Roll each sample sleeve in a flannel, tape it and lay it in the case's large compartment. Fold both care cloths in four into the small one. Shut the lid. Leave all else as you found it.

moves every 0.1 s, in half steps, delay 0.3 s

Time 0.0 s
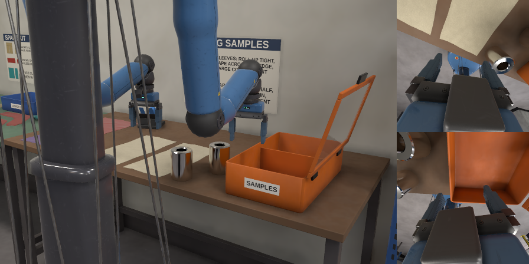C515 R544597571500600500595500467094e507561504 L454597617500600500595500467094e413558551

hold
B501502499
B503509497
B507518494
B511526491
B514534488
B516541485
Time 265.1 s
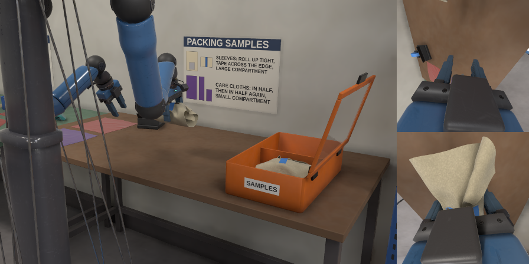C515 R478597658511598515555482582082e464567575 L422591660528586542452550428045e360577580

B498492500
B498493500
B498494500
B498495500
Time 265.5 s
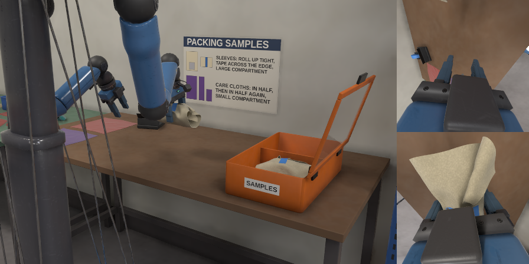C515 R481597655511598515555481582082e467567572 L425591656528586542452550428045e363577577

B499496500
hold
B500499500
B500499500
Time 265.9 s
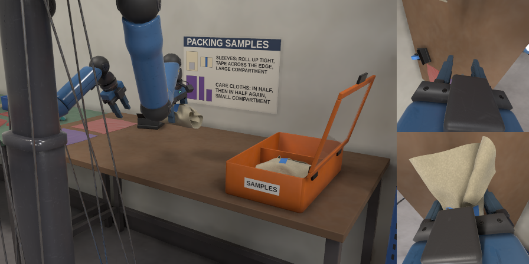C515 R483597653511598515555482582082e469567569 L427591654528586542452550428045e365577574

B499498500
B499497500
B499496500
B499494500
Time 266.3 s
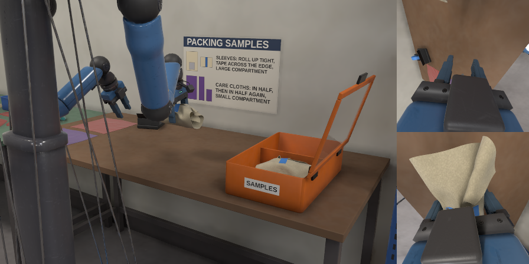C515 R484597652511598515555482582082e469567569 L427591654528586542452550428045e366577574

B498493500
B498492500
B497492500
B497491500
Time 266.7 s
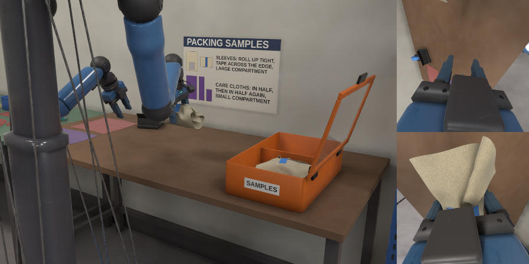C515 R485597651511598515554482582082e470567567 L428591652528586542452550428045e367577572

B497491500
B498490500
B498490500
B498490500
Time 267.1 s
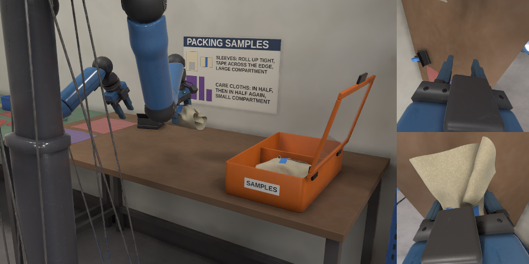C515 R487597648511598515554482582082e473567564 L431591649528586542452550428045e369577569

B497491499
B497492499
B498492500
B498493501
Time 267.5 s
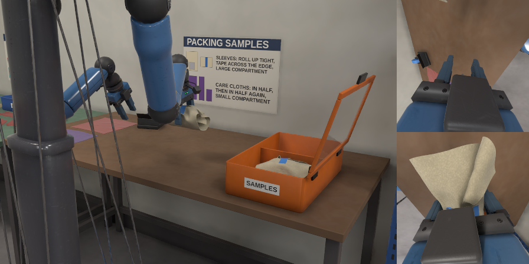C515 R490597645511598515554482582082e476567561 L434591646528586542452550428045e372577566

B498494500
B499495500
B499496500
hold
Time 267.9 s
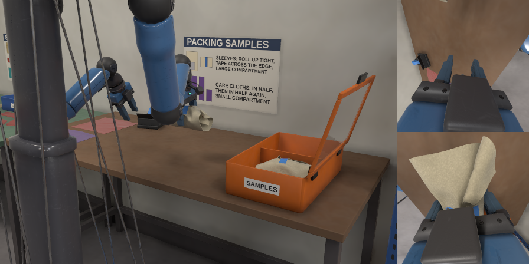C515 R493597642511598515555481582082e478567558 L436591643528586542452550428045e375577563

B500499500
hold
B500498500
B499497500
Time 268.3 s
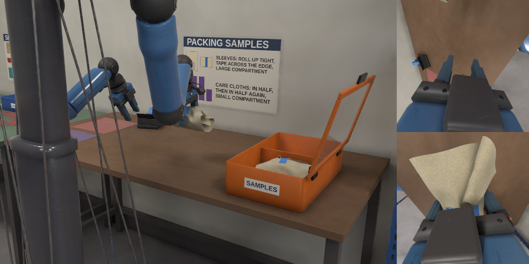C515 R494597640511598515555482582082e479567557 L438591642528586542452550428045e376577562

B498495500
B498494500
B498493500
B498492500
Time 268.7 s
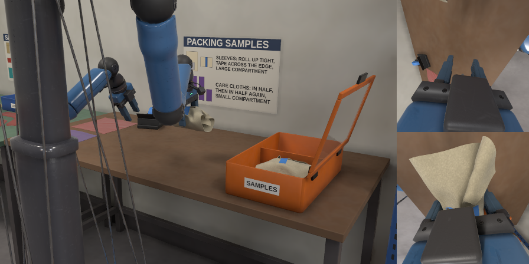C515 R494597640511598515555482582082e480567556 L438592642528586542452550428045e377577561

B498491500
B498491500
B497491500
B497491500
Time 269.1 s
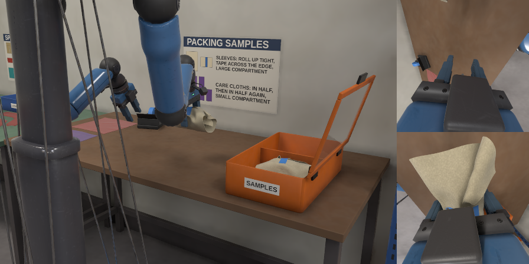C515 R497597637511598515555482582082e482567554 L440591639528586542452550428045e379577559

B497490500
B498490500
B498491500
B498492500
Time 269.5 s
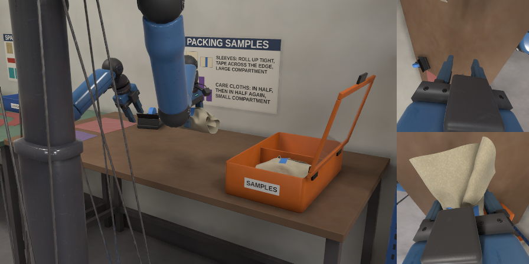C515 R499597634511598515555482582082e485567551 L443591636528586542452550428045e381577556

B498492500
B498493500
B498494500
B498496500
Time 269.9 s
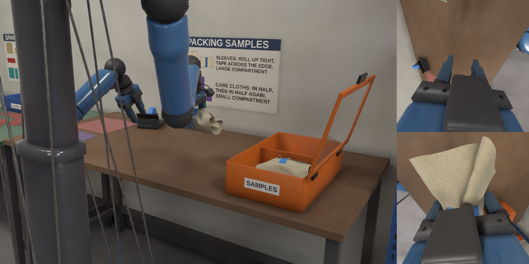C515 R502597631511598515555482582082e488567547 L446591632528586542452550428045e384577553

B499497500
hold
B500499500
B500499500
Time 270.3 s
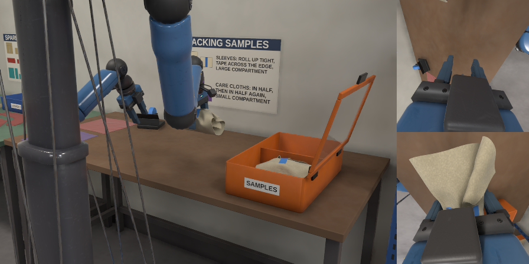C515 R504597629511598515555482582082e489567545 L447591630528586542452550428045e386577550

B499498500
B499496500
B499495500
B498494500
